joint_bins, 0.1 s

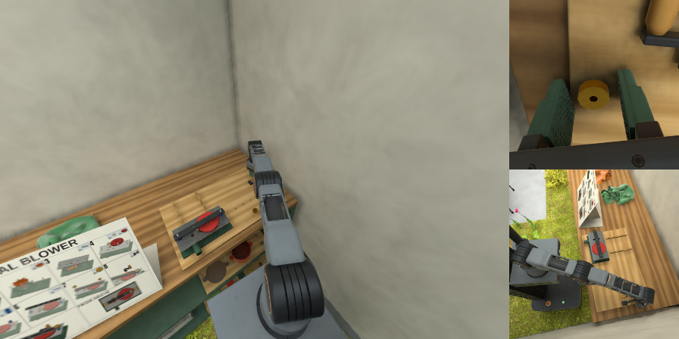R joints 23 81 27 0 73 -44, 656 -249 29, 0 -1 -100, -37 93 0, 42. Torso joints 523. Base. Camera 12 125 737, 64 -37 -67, -50 -87 0

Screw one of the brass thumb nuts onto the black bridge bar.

128 127 129 128 127 128 5 128 128 128 128
